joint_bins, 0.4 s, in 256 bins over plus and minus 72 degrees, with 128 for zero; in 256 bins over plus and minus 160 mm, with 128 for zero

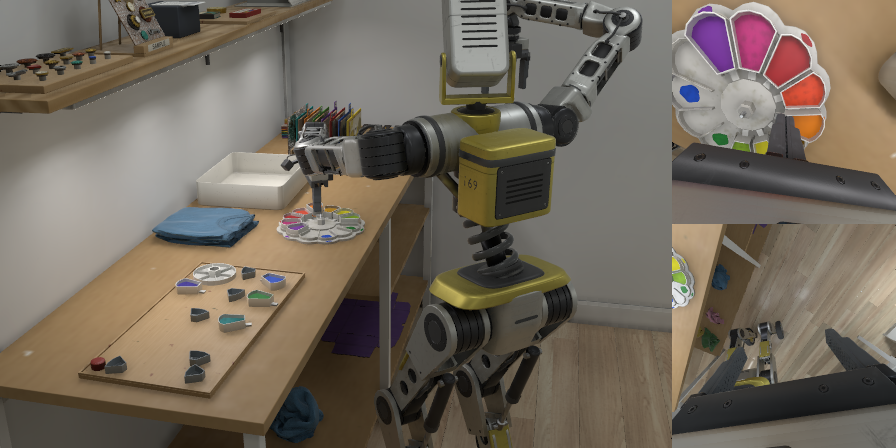R joints -7 127 31 106 -48 97 -149, 341 -317 1154, 0 0 -100, 0 -100 0, 110. L joints 75 5 -74 37 69 -87 103, 598 105 824, 0 0 -100, 96 -29 0, 0. Torso joints 375. Base. Camera -1305 1032 1588, 83 -43 -36, -47 -88 -2

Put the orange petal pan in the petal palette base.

128 128 128 128 128 128 128 255 127 127 128 126 127 130 127 0 128 128 128 128
